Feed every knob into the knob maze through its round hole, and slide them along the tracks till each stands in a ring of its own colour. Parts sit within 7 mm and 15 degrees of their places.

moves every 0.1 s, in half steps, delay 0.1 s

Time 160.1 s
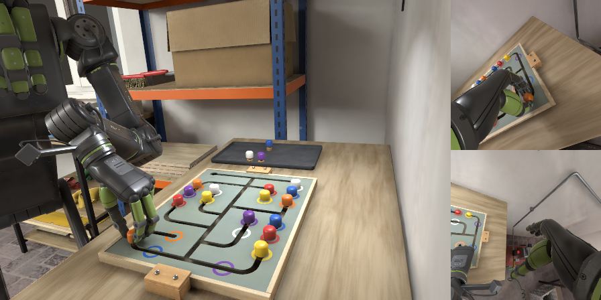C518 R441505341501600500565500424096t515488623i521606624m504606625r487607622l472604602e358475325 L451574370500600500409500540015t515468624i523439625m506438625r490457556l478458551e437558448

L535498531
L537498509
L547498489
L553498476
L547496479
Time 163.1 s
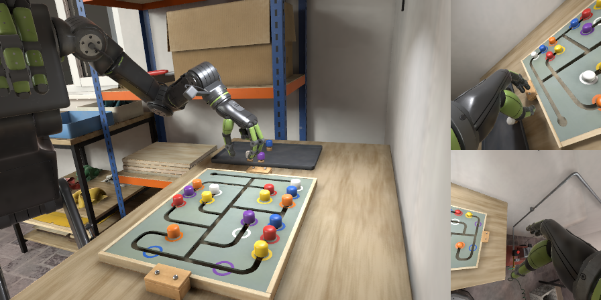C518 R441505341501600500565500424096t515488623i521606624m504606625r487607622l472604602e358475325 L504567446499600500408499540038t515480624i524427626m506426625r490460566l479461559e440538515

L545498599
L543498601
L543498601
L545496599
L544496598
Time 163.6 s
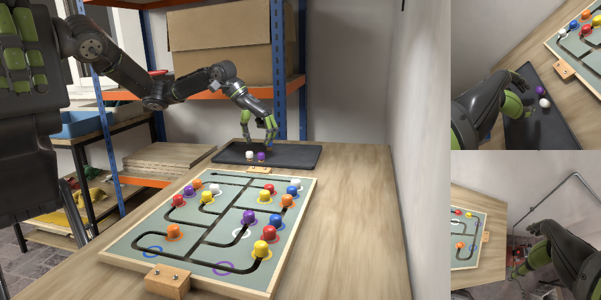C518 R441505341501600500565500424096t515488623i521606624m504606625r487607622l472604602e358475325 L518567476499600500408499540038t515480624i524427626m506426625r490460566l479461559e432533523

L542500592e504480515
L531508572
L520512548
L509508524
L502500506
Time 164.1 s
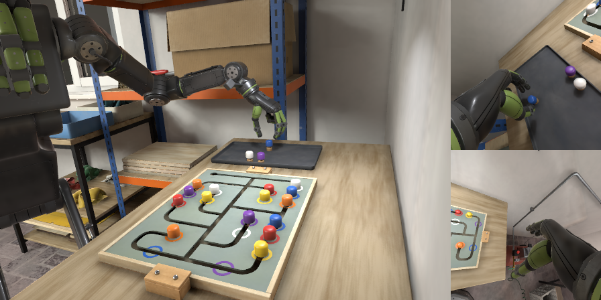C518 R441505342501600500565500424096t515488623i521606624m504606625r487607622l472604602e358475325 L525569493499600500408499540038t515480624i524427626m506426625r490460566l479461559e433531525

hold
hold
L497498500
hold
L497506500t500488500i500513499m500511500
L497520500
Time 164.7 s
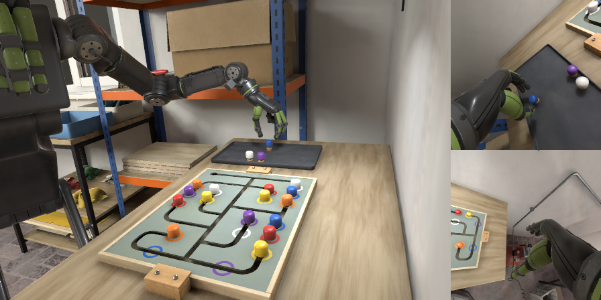C518 R441505341501600500565500424096t515488623i521606624m504606625r487607622l472604602e358475325 L525569493499600500408499540038t515480624i524427626m506426625r490460566l479461559e433531525

L497526500t500489500i500509500m500512500
L497522500t500497500i500504500m500505500
L497514500i500500501m500503500
Lt501497499i499502499m500501499
Lt501491497i499504498m500503498r500500498l500500498
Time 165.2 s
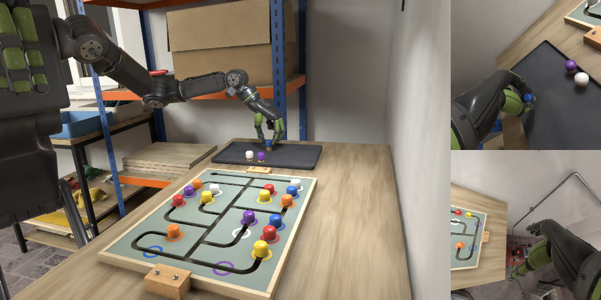C518 R441505341501600500565500424096t515488623i521606624m504606625r487607622l472604602e358475325 L525575493499600500408499540017t515470625i524438626m506438626r490460566l479461559e432532524

Lt501487496i499506498m500504498r500500497
L497484500l501500497
L497462500i499507498m500505498r500500497
L487446487m500506498r500500497l501499498
L469442463l501499498
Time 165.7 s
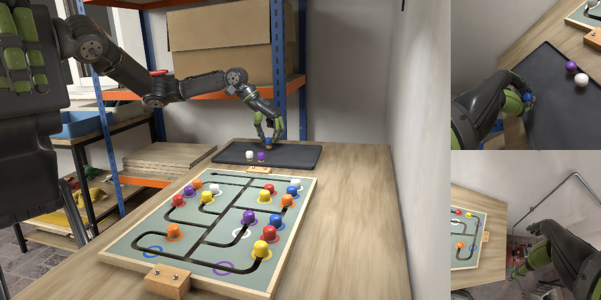C518 R441505342501600500565500424096t515488623i521606624m504606625r487607622l472604602e358475325 L525572493499600500408499540015t515468624i524439625m506438625r490460562l479461556e432532525

L449452441r500500497l500500498
L438474427l500500498
L430490420
L430498420r500499498l500499498
L430498417
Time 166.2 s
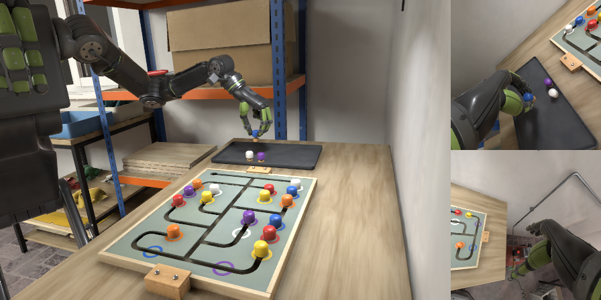C518 R441505341501600500565500424096t515488623i521606624m504606625r487607622l472604602e358475325 L510562475499600501408499540014t515468624i524439625m506439625r490460559l479460553e428534525

L430498417
L430498417r500499499l500499499e503510490
L430500420
L431506422
L434518422r500499499
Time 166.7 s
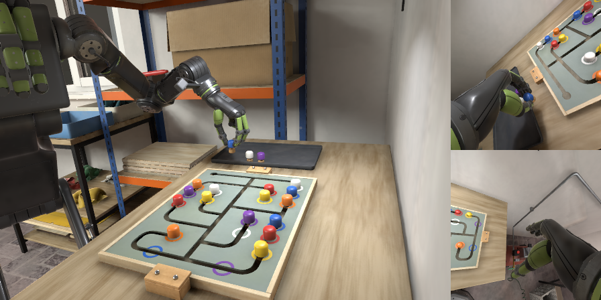C518 R441505341501600500565500424096t515488623i521606624m504606625r487607622l472604602e358475325 L492563453499600501408499540014t515468624i524439625m506439625r490458557l478458551e429538521

L447528440
L467536465
L485530484
L493514495
hold
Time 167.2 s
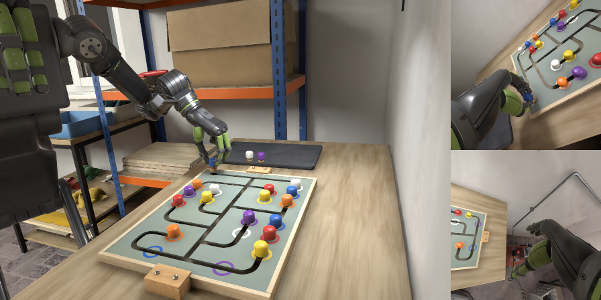C518 R441505341501600500565500424096t515488623i521606624m504606625r487607622l472604602e358475325 L483570442499600501408499540014t515468624i524439625m506439625r490458556l478458551e428542518

hold
hold
L498504501
L498514501
L497518500
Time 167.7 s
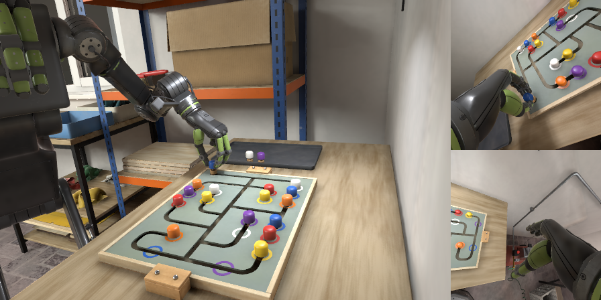C518 R441505341501600500565500424096t515488623i521606624m504606625r487607622l472604602e358475325 L483572442499600500408499540014t515468624i524439625m506439625r490458556l478458551e428542518

L499518498
L509510495
L523500490
L539496482
L553498476
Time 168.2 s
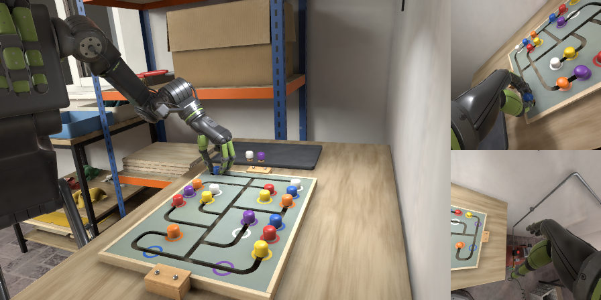C518 R441505341501600500565500424096t515488623i521606624m504606625r487607622l472604602e358475325 L488575440499600500408499540014t515468624i524439625m506439625r490458556l478458551e430543515

L560496473
L562496472
L560496473
L556496474
L544496481
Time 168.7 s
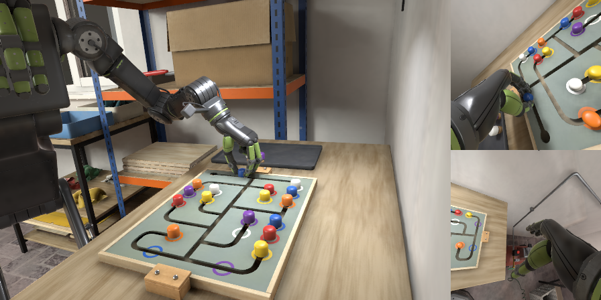C518 R441505341501600500565500424096t515488623i521606624m504606625r487607622l472604602e358475325 L505575432498600501408498540014t515468624i524439625m506439625r490458556l478458551e444543506

L527496486
L503496478
L484496464
L473498450
L470496439
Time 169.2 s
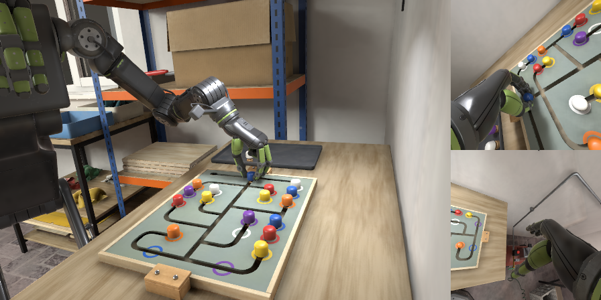C518 R441505341501600500565500424096t515488623i521606624m504606625r487607622l472604602e358475325 L506575424499600501408499540014t515468624i524439625m506439625r490458556l478458551e447545499

L469496435
L469498435
L469498435
L469496435
L469496435
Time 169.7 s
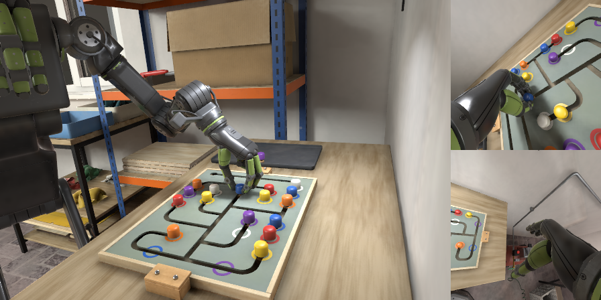C518 R441505341501600500565500424096t515488623i521606624m504606625r487607622l472604602e358475325 L499575408499600501408499540014t515468624i524439625m506439625r490458556l478458551e449549487

L468498436
L468498436
L469496435e503506442
L472496435
L472496435
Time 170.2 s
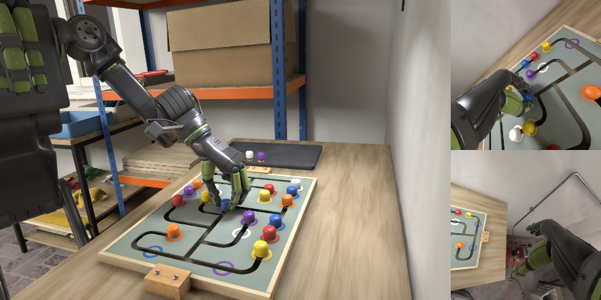C518 R441505341501600500565500424096t515488623i521606624m504606625r487607622l472604602e358475325 L491575389499600501408499540014t515468624i524439625m506439625r490458556l478458551e449553468

L469498435
L468498433
L468496436
L469496438
L469498438
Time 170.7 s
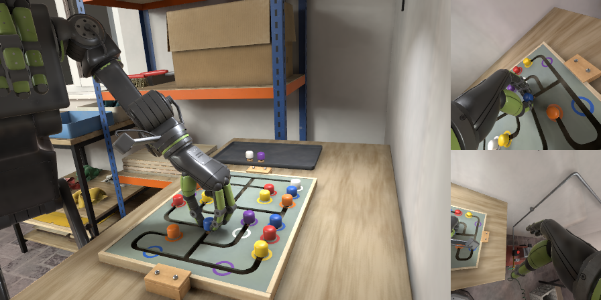C518 R441505341501600500565500424096t515488623i521606624m504606625r487607622l472604602e358475325 L484575373499600501408499540014t515468624i524439625m506439625r490458556l478458551e447553454

L469498438
L471496437
L473496440e499482450
L480496455e508480465
L484496477e511484481
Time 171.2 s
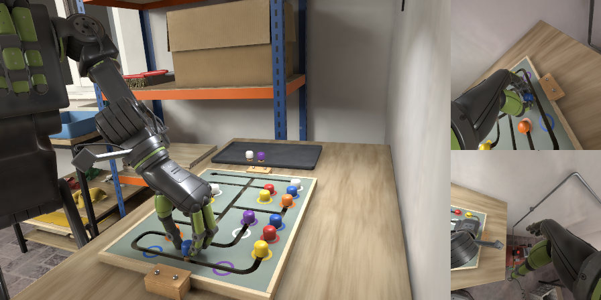C518 R441505341501600500565500424096t515488623i521606624m504606625r487607622l472604602e358475325 L476575355500600501408499540014t515468624i524439625m506439625r490458556l478458551e445550438

L475498497e510494500
L463498514e505504513
L449496525e500508520
L441496526e492512519
L450498521
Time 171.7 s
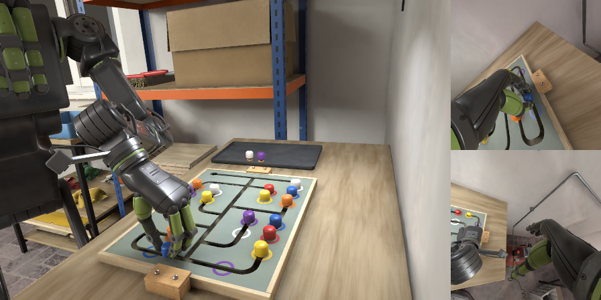C518 R441505341501600500565500424096t515488623i521606624m504606625r487607622l472604602e358475325 L466574358500600500408500540014t515468624i524439625m506439625r490458556l478458551e445551441

L465498514
L483496508
hold
L498498501
hold
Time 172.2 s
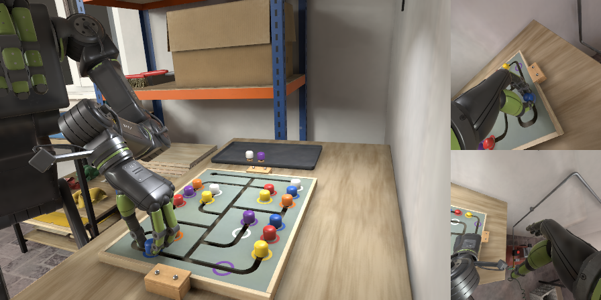C518 R441505341501600500565500424096t515488623i521606624m504606625r487607622l472604602e358475325 L461574360499600501408499540014t515468624i524439625m506439625r490458556l478458551e444552442

Lt501492498i499505498m500504498
L498496501t500497499i500502499m500501499
L500492500t500501500i500499500m500499500
L500474500t500503500i500497500m500497500
L502456506500498500500t500505500i500495500m500495500
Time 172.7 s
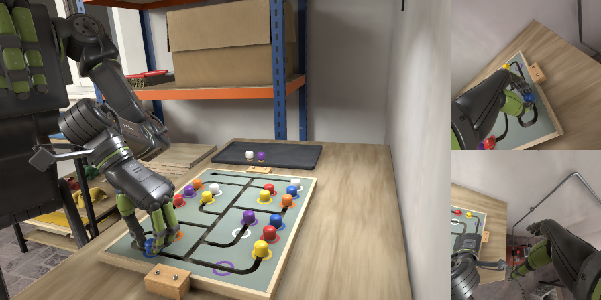C518 R441505341501600500565500424096t515488623i521606624m504606625r487607622l472604602e358475325 L462572360499600501408499540018t515470624i524438625m506437625r490458556l478458551e444552441

L516458536500492500500t500511500i500488500m500488500r500500503l501502502
L533470568500488500500t500508500m500490500r500501504l500501503
L546486588500484500500m500494500r500502507l501502506
L550494593500482500500e524502573
L548498594500482500500r500500504l500500502
